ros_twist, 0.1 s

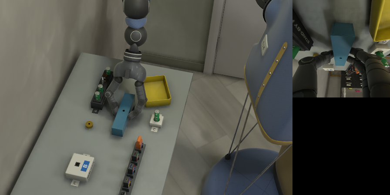R 628 16 835, 19 57 -80, -95 33 1, 34, tips 0 -30 176, 15 26 178, -15 26 178. Camera 675 1101 2117, -7 -66 -74, -100 9 2

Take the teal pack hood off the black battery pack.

twist: {linear: {x: -0.002, y: -0.001, z: -0.006}, angular: {x: 0.00, y: 0.00, z: 0.00}}
gripper: {position: 0.019}
thumb: {thumb_x: 0.000, thumb_y: 0.000, thumb_z: 0.000}
index: {index_x: 0.000, index_y: 0.000, index_z: 0.000}
middle: {middle_x: 0.000, middle_y: 0.000, middle_z: 0.000}
